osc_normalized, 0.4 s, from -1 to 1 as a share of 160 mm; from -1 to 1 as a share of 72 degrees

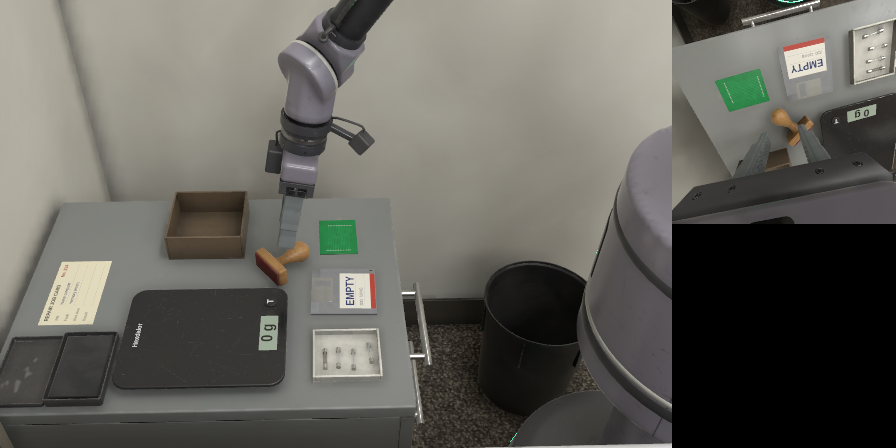R 542 244 65, 8 17 -98, -69 72 7, 48. Camera -54 767 757, 52 -55 -66, -72 -69 0

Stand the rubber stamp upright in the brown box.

[-0.063, -0.116, -0.018, 0.163, -0.041, 0.266, 0.13]
